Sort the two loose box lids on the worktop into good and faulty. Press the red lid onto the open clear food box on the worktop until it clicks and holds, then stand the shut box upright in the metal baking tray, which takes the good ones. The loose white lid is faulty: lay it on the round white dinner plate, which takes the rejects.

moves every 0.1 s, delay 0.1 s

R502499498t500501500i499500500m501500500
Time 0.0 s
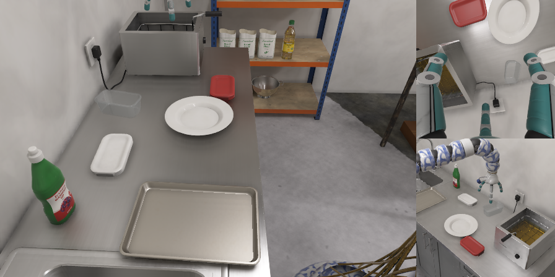C539 R468580522500600500425500434142t500418647i571541647m429541647e528502494

R501501496500500501500t500512500i490494500m510494500e501502502
R499503494
R499505491501500502500t500510499i491495499m509495499e509504510
R498505490501500503500t500507499i491495499m509495499
R498505489501500504500t500506500i490495500m510495500
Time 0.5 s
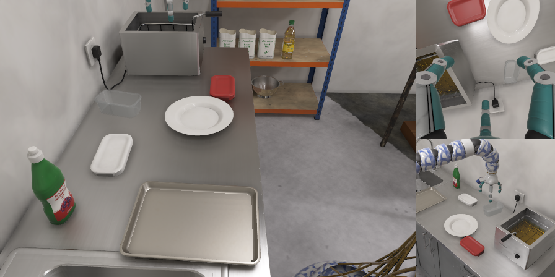C539 R467581521499600501425500434122t500431647i559534647m441534647e528501495

R494511483501499505500t500506500i490494500m510494500
R489515477501499507500t500506500i489494500m511494500
R484521470502499509500t500507500i490494500m510494500
R477526464503499512500t500508500i490494500m510494500
R470531459503499514500t500508500i490494500m510494500
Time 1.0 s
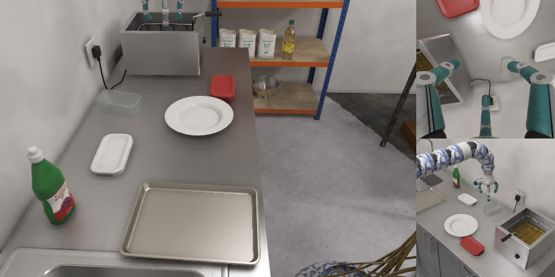C539 R463587513491600503426495433091t500441646i544526647m456526647e533505495

R464535455503499516500t500509500i490494500m510494500
R460536455504499516500t500509500i490494500m510494500
R460535457504498516500t500511500i490494500m510494500
R462532460504498515500t500512500i496498500m504497500
R469526467504499513500t500512500i495498500m504497500
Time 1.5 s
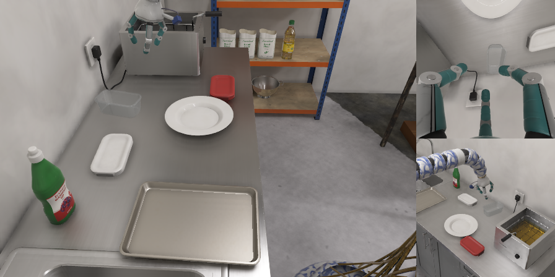C539 R447602496471595508429484431059t500456647i530517647m470517647e532516484

R477520475503499510500t500512500i497498500m503498500
R486512485502500507500t500504499i492495498m508496498
Rt500502500i499499500m502499500
Rt500506499i493496498m507496498
Rt500501501i502501501m498501501
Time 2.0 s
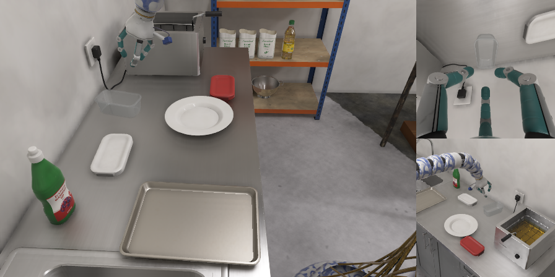C539 R439608488461591510432479430043t500467646i524514646m476514646e530523476

Rt500503499i496498499m504498499
Rt500499500i504502501m496502501
hold
Rt500499501
R501499498
hold
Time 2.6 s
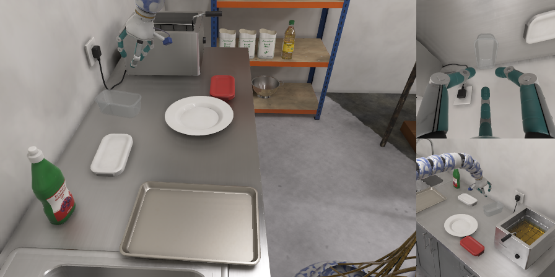C539 R439608489461591510432479430043t500470646i526515646m474515646e530523476

R501498498
hold
hold
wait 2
R501502499
R501508499e500510500
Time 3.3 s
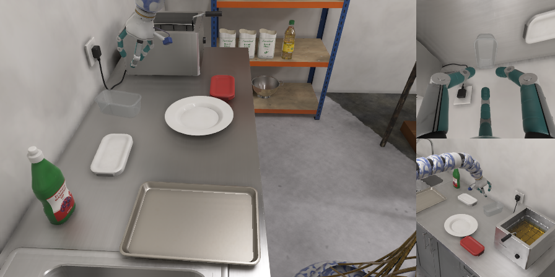C539 R439608488461591510432479430044t500470647i526515646m474515646e530522476

R501517499e500519500
R501525499e500528500
R501531499e500533500
R501536499e499536499
R501534499e499535500
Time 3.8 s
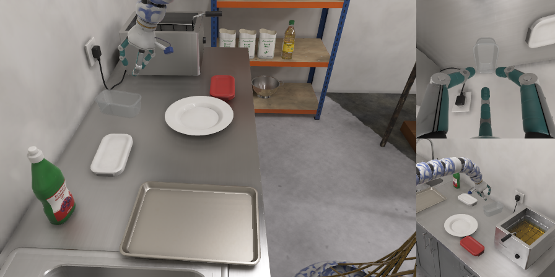C539 R439617488461591510432479430044t500470647i526515646m474515646e530530476

R500530499e499532500
R500527499e500530500
R501528499e500530500
R501529499e500531500
R501528499e500531500
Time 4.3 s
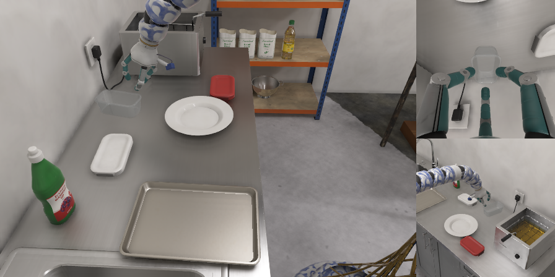C539 R439630488461591510432479430044t500470647i526515646m474515646e530543476

R500525499e500530500
R500519499e500525501
hold
R501504499
hold
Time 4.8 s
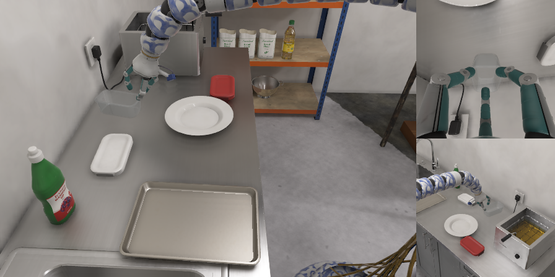C539 R439639488461591510432478430044t500470647i526515646m474515646e530553476

hold
R501510500
R500519500
R500529500
R500533500
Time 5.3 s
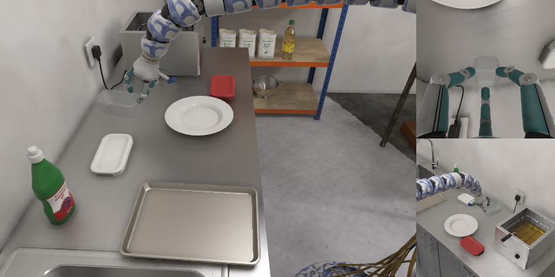C539 R439643488461591510432479430044t500470647i526515646m474515646e530555476

R503530498500501499500
R507525494499503497500
R513515489496506495500
R518506483494510492500
R520498479493513490500
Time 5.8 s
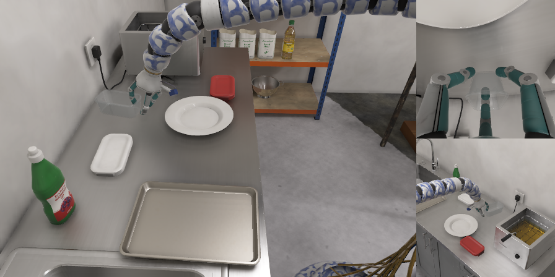C539 R441653487465593509428479433044t500470647i526515646m474515646e529564474

R521496475492515489500
R519495473492517488500
R518495471492518488500
R515495469493519489500
R515496466494520489500
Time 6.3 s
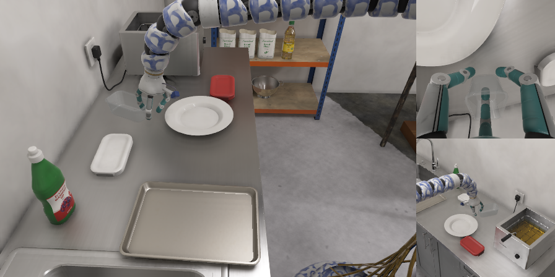C539 R450652476481598505413485453044t500470647i526515646m474515647e527563470

R514496464495521490500
R512495462495522492500
R512497458496522493500
R512498455497522493500
R512499452498521494500
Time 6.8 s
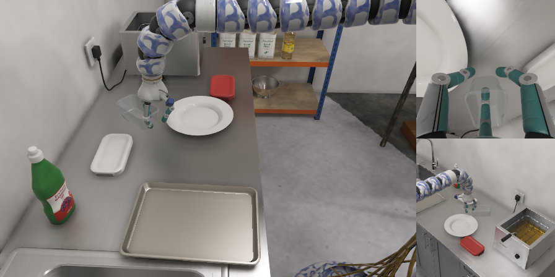C539 R455651461494600501402494483044t500470647i526515646m474515647e525565461

R512499450499520495500
R514499448499518497500e504514468
R513498447499516498500e505502472
R516499449500512498500e508498474
R518500449500509499500e510501474
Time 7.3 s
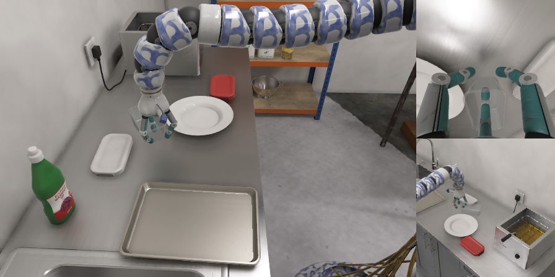C539 R460651440499600500400499510044t500470647i526515646m474515647e526570447

R521499451e514502476
R522499453499501500500e514493483
R520500462e510487490
R517499473499498499500e507489494
R511500484
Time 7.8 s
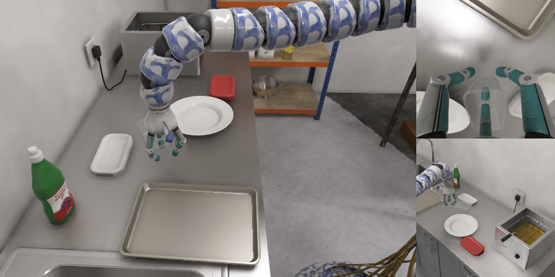C539 R468651422499600501401499514044t500470647i526515646m473515647e531568438

hold
R502499497
hold
hold
hold
R501489499
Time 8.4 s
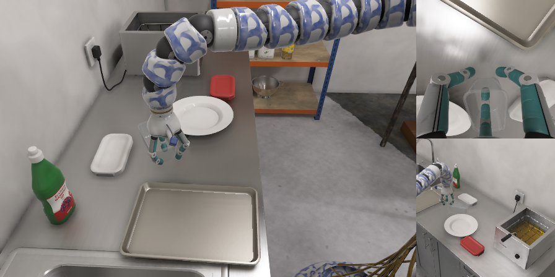C539 R470651419500600500401500513044t500470647i526515646m474515647e532567437

R501479500500499500500
R503470507500497500500
R505469518501493500500t500494500i505503500m495503500
R509478535501487500500t500482500i516509500m485509500
R511489549500481500500t500472500i525515500m475515500
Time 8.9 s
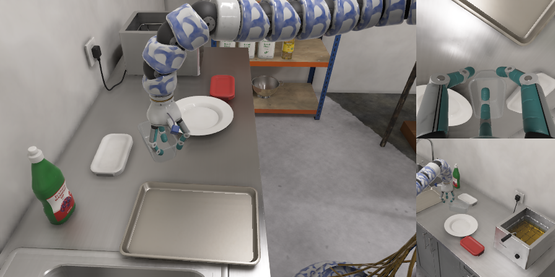C539 R471642422500600500400500509050t500466647i528516647m471516647e533562439

R514498559500477500500t500464500i531518500m469518500
R515502563500476500500t500476500i524514500m476514500
R517503562500476500500t500485499m486508499
R516503561500477500500t500494499
R514502551500480500500
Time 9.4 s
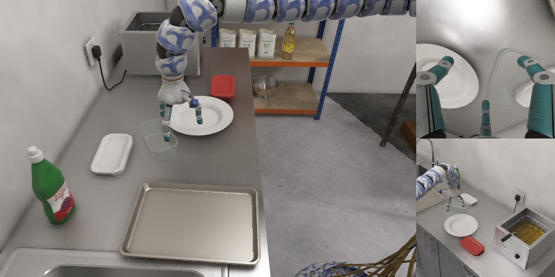C539 R476642446500600500403500477127t500428647i562536647m438536647e539557457

R511502542500484499500t500499500
R510502533500487499500t500501500
R509502528500488499500t500501500
R509502528500488500500
R509502528500488500500
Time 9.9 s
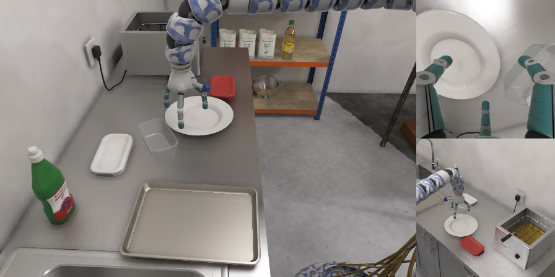C539 R481643463500600500410500456129t500427647i563536647m437536647e544556470

R509501529500488500500
R510501529500488500500
R512502536500486500500e499463521
R516503545501482500500e500456523
R520503557501478500500e502456529
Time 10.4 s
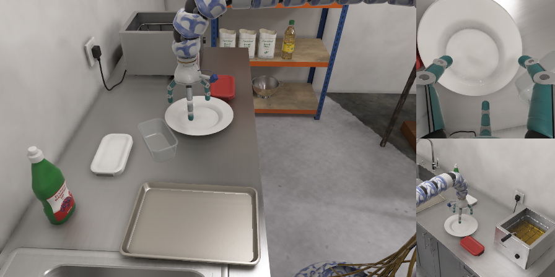C539 R484644474500600499419500441129t500427647i563536647m437536647e548554478

R526503571501474500500e508465537
R530501579501472501500e514473542
R531500576501472501500e519483542
R529500561500474500500e518490536
R529499558501475500500e519492534
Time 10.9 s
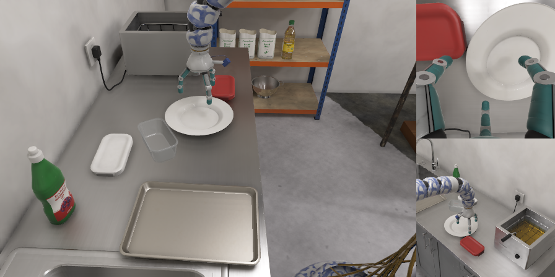C539 R494645500499600500444500417129t500427647i563536647m437536647e551542491

R531499556501475500500e519492533
R532499555501476500500e520492532
R533498553501476500500e521493531
R533497551501477499500e523497532
R529496544501480499500e522500529
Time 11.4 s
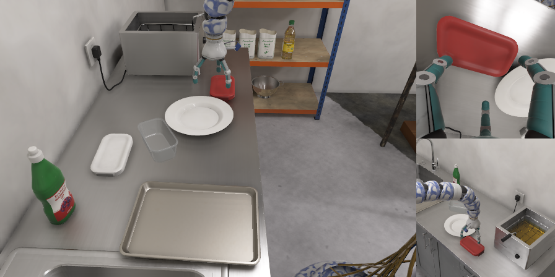C539 R507645524499600500476500403129t500427647i563536647m437536647e560539505

R522497534500484500500e517501525
R514498522500490500500e512500516
R507498511e505500509
hold
hold
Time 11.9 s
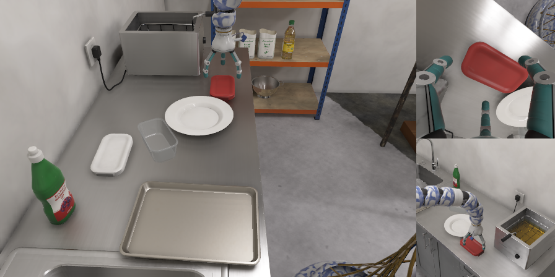C539 R514645536499600500494500400129t500427647i563536647m437536647e567539514

hold
R500507498e501511503
R500516498e502520505
R500525497e500526505
R500530497500500500500t500506500i496498500m505497500
R501528498t500512500i491495500m510494500
